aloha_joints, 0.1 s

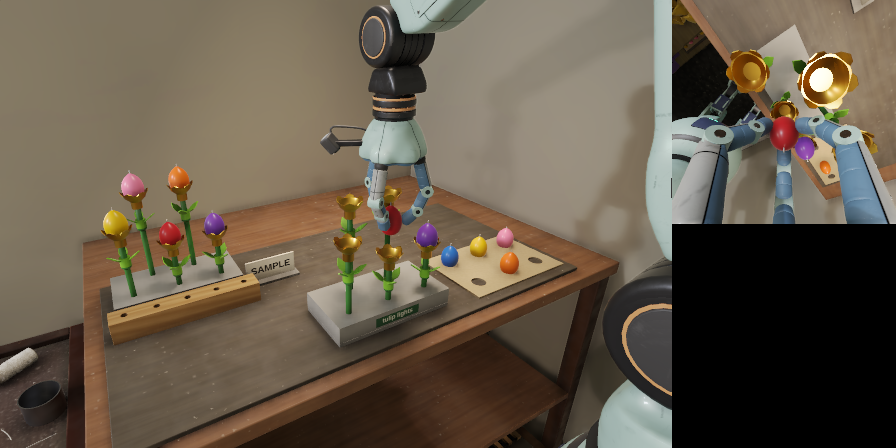R joints 18 -4 117 3 58 63, 336 -109 196, 0 0 -100, 13 -99 0, 30, tips 0 -23 146, 20 12 146, -20 11 146. Torso joints 239. Base. Camera 31 407 452, 57 -71 -41, -79 -62 -2
[0.315, -0.062, 2.043, 0.053, 1.007, 1.104, 0.21, 0.000, -0.023, 0.146, 0.020, 0.012, 0.146, -0.020, 0.011, 0.146, 0.239, 0.000, 0.000, 0.000]

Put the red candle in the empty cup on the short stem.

[0.318, -0.056, 2.056, 0.060, 0.985, 1.095, 0.11, 0.000, -0.015, 0.143, 0.010, 0.006, 0.142, -0.010, 0.006, 0.142, 0.239, 0.000, 0.000, 0.000]
